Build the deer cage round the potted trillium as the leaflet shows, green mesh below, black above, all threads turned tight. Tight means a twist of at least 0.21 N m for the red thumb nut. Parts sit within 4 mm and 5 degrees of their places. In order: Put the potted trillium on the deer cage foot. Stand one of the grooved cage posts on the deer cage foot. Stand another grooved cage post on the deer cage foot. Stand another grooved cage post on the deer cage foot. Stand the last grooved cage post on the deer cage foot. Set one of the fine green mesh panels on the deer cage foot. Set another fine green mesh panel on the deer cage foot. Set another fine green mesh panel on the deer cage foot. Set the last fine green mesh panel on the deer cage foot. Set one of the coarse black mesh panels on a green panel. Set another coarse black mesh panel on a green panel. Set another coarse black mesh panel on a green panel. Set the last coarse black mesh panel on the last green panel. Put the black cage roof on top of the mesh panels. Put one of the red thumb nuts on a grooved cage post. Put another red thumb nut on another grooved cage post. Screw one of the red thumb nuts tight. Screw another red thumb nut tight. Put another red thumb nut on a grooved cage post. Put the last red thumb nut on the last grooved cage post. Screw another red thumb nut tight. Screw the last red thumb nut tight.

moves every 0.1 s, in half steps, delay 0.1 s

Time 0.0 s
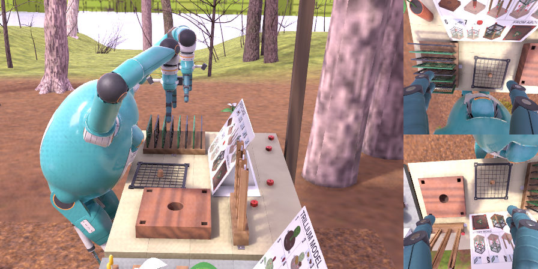C524 R473656654500600501500499600126t500425646i512574647m488574647e433615593 L488661724501600500500500400126t500575645i512426647m488426647e473618795

hold
R498492500e486484505 L498492500e508506499
R496476500500500498500e459452517 L496476500500500498500e520510495
R494458502e438422530 L494458500e520502493
R494446500500500498500e431408540 L494446500500500498500e515492489
R496442500500500498500e437412542 L496442500500500498500e507484488
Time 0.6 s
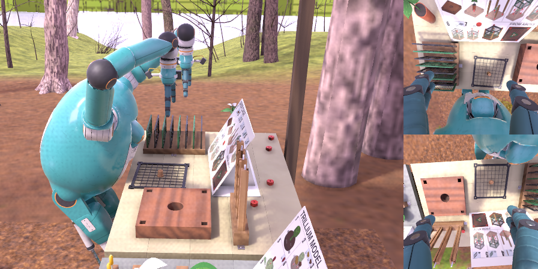C524 R472649654501600501500499600126t500425646i512574647m488574647e425605597 L487654724502600500500500400126t500575645i512426647m488426647e476619794

R498450498e460430530 L500452500e501482490
R500464498e487448513 L502464500e497484492
R506476500e502458504 L506476500500500502500e493488492
R510492501500500502500e508466506 L508492499500500504500e494500494
R508506499500500504500e510486505 L508508501e504514494
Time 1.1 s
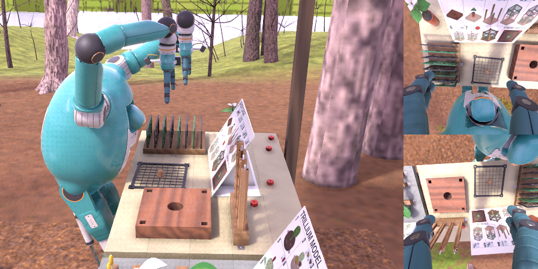C524 R472637654502600501500499600126t500425646i512574647m488574647e416587604 L487642724502600500500500400126t500575645i512426647m488426647e476614791

hold
R502500500
hold
L496496500500500500500
E497493
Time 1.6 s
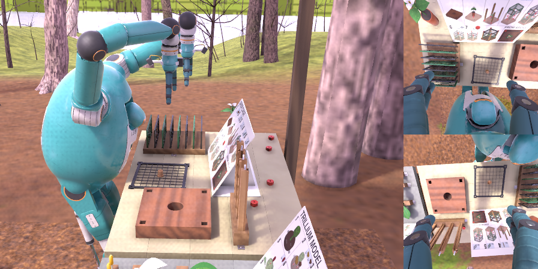C524 R473638654500600501500499600126t500425646i512574647m488574647e418585604 L488644724501600500500500400126t500575645i512426647m488426647e477616791

E491477
E485461
E484459
hold
hold
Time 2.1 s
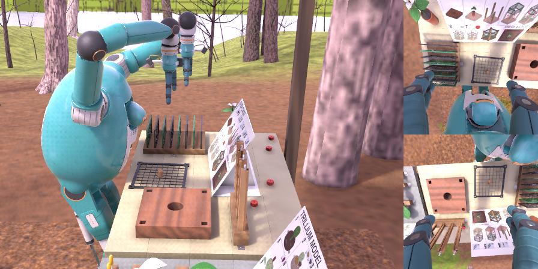C524 R473638654500600501500499600126t500425646i512574647m488574647e418585604 L488644724501600500500500400126t500575645i512426647m488426647e477616791

R500500500
hold
hold
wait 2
R516522494498510492500t500507500i500494500m500494500e510510486
R534546484496520482500t500512500i500488500m500488500e518524468
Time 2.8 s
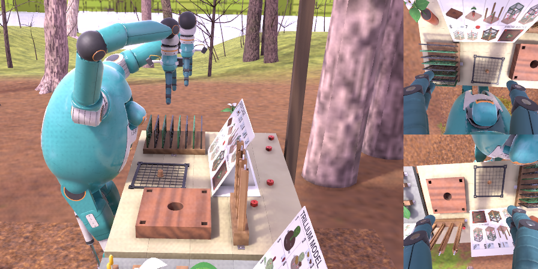C524 R474639654501600500502500600126t500425646i512574647m488574647e418585604 L488644724501600500500500400126t500575645i512426647m488426647e477616791

R546562458494528472500t500511500i500489500m500489500e510532456
R550566432492532462500t500509499i500490499m500490499e490534450
R536550408488530460500t500507500i500489500m500489500e472542438
R515528388482524464500t500506500i500489500m500489500e458550430
R489502382476516472500t500506500i500488500m500488500
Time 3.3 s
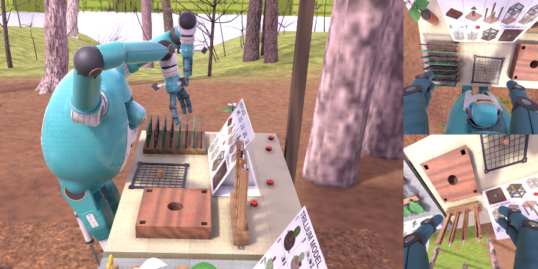C524 R485654636529595488528504596098t500441646i512556647m488556647e417594592 L488644724501600500500500400126t500575645i512426647m488426647e476616791

R467482386472508480500t500506500i500489500m500489500
R445468396468502488500t500507500i500489500m500489500
R434460412470498496500t500508500i500488500m500488500
R444470446482496502500t500509500i500488500m500488500
R462486476494496504500t500509500i500488500m500488500e508550482
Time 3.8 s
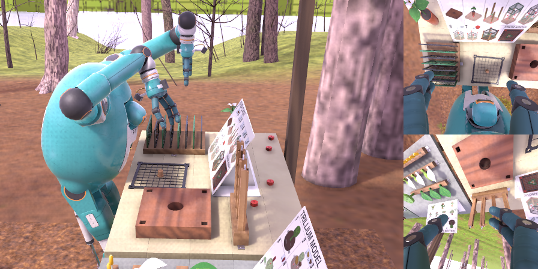C524 R474647609541584466533521592071t500451646i512539647m488539647e410620571 L487644724501600500500500400126t500575645i512426647m488426647e476616791

R470492490498494502500t500509500i500490500m500490500e492526492
R472494494500494502500t500509500i500495500m500495500e482514494
R472494498504492502500t500511500i500496500m500496500e476512494
R474506522520476500500t500512500e478538488
R478518552540458498500t500506499i500493499m500493499e480570482
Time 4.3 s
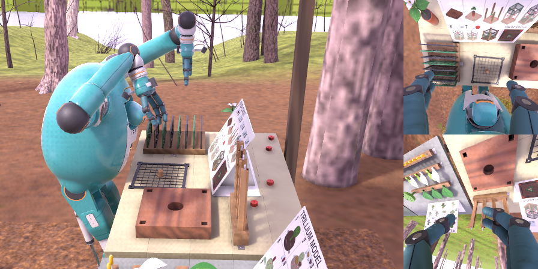C524 R466646608543586471525519595046t500465646i512528647m488528647e408630567 L487644724501600500500500400126t500575645i512426647m488426647e476616791

R490516584554440498500t500503500i500499500m500499500e490578484
R505512604558424502500t500502500e500570488
R517504604550412504500e508542494
R522498590538404504500e514502500
R524508570516406506500
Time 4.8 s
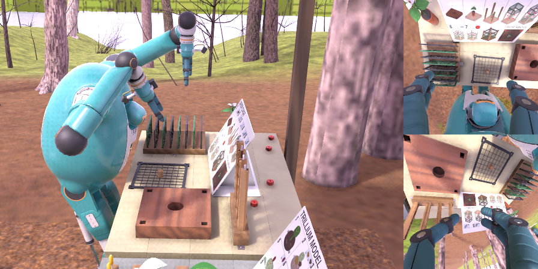C524 R466649633536584541460474588038t500471646i512526647m488526647e406646564 L487644724501600500500500400126t500575645i512426647m488426647e476616791

R524522552494408504500
R520532540480418504500
R516538532472430502500e528344568
R514542528466434500500e544364586
R518548536460428498500e567378608
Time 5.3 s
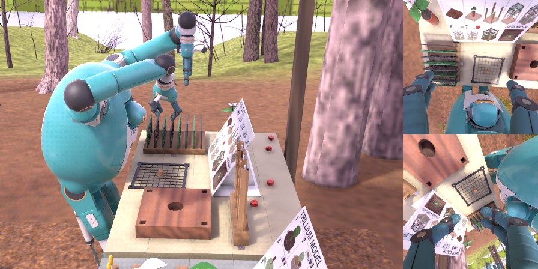C524 R470656646495591542410478537038t500472646i512526647m488527647e413615574 L488644724501600500500500400126t500575645i512426647m488426647e476616791

R524552544452424492500e581400620
R524544550458436486500e574442598
R520530546472454484500e556478564
R512516526486474488500e530494532
R504504508e510500508
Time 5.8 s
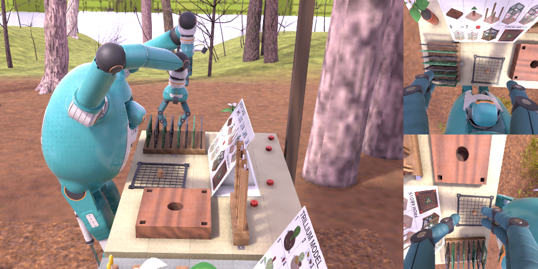C524 R476668657490600501401490488038t500472646i512526647m488527647e432593601 L488644724501600500500500400126t500575645i512426647m488426647e476616791

hold
R500500500500500500500
R500502500
R500500498 L502502502t500497500i500503500m500503500
R502496478e496516476 L508514514498504498500t500489500i500511500m500511500e494504522
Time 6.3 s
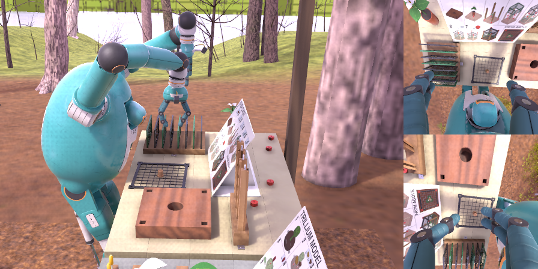C524 R476668657492600500401492486038t500472646i512526647m488527647e434593602 L488644724501600500500500400126t500575645i512426647m488426647e476616791

R506494454e490530456 L514530532494508494500t500488500i500512500m500512500e486516548
R512490424500500498500e478536444 L522550556488512488500t500489500i500511500m500511500
R516486402500500496500e464538438 L530564576484516482500t500492500i500511500m500511500
R515486390 L534572588482520478500t500494500i500511500m500511500
R515486384498500498500 L532574592480524474500t500495500i500511500m500511500
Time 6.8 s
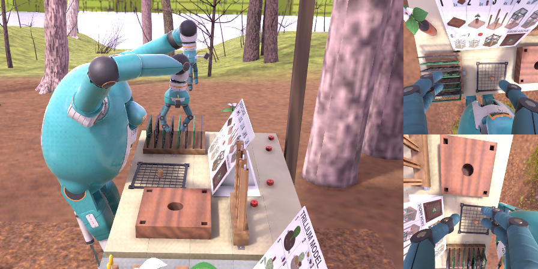C524 R479666639493600501401494486038t500472646i512526647m488527647e428601590 L494657738511599490488491401100t500560646i512443647m488443647e471624807

R517486382498500496500 L532574592478526470500t500494500i500504500m500504500
R517486384498500496500 L532574592480526468500t500493500i500504500m500504500
R517486384498500496500 L532574592480526466500t500499500i500501500m500501500e358512585
R517486382 L534576592480526464500t500494501i500509500m500509500
R517486384496500498500 L534574588482524462500t500498500i500501500m500501500
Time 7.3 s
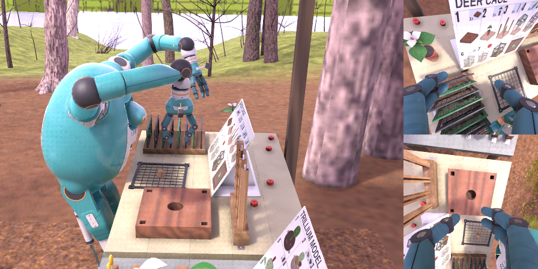C524 R484662607497600502401497486038t500472646i512526647m488527647e418613577 L503677763533588466460481411085t500553646i512451647m488451647e440636837

R517486388496500496500 L536574586484522460500t500496500i500503500m500503500
R516488398498500496500 L536570578488516464500t500499499i500497500m500497500
R514490414 L534562568490512468500
R514490424 L534558560492512472500
R512492436498500498500e502494504 L540564560494512472500e504550510
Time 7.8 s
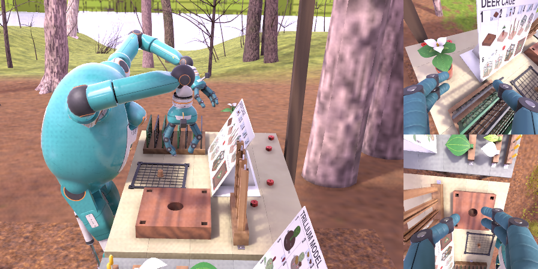C524 R488658579499600501401500487038t500472646i512526647m488527647e416618573 L513696783550569448439486422080t500549646i512453647m488453647e419632842

R508492450e504496504 L546572558494512470500e508584510
R506494466 L548576550494510472500
L554574532496508474500
L548556512498506480500e516610492
R500500500 L532536496498502490500e510572490
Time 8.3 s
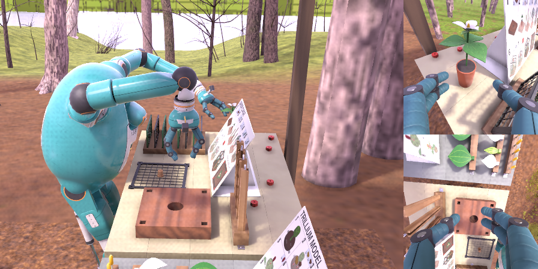C524 R489657569500600501401500487038t500472646i512526647m488527647e417617574 L527714795559552439429498430080t500549646i512452647m488452647e423656844

L516516490500500496500e510536492
L510506490e506518494
Re500504498
L502502498
hold
